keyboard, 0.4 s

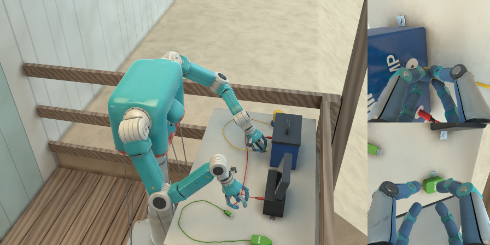R 184 1237 1093, 45 88 -12, 40 -32 -86, 34, tips 0 -24 123, 23 0 123, 0 23 123, -24 0 123. L 354 1334 1534, 53 83 -19, -78 40 -47, 3, tips 0 11 122, 3 0 118, 0 -6 119, -15 0 123. Base. Camera 1395, -3 60 80, 100 4 0

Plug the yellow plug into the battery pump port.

R> x1 L> d9 s3 e2 x3
